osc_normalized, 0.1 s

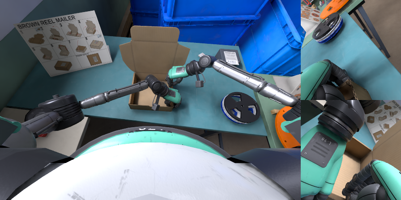R 427 -117 88, 1 7 -100, 22 97 7, 0, tips 13 47 121, 23 51 126, 3 50 125, -12 51 122, -28 53 109. L 321 -119 34, -1 -3 -100, 9 100 -3, 6, tips 15 -36 123, 21 -57 124, 4 -57 124, -13 -57 122, -27 -58 110. Base. Head 0 63. Camera 70 0 626, 44 0 -90, 0 -100 0

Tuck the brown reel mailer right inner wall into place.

[0.000, 0.000, 0.000, 0.000, 0.000, 0.000, 1.00, 0.000, 0.000, 0.000, 0.000, 0.000, 0.000, 0.000, 0.000, 0.000, 0.000, 0.000, 0.000, 0.000, 0.000, 0.000, 0.000, 0.000, 0.000, 0.000, 0.000, 0.000, 1.00, 0.000, 0.015, 0.002, 0.001, -0.010, 0.001, 0.000, -0.006, -0.001, 0.000, 0.000, 0.000, 0.000, 0.000, 0.000, 0.000, 0.000, 0.000, 0.000, 0.000]
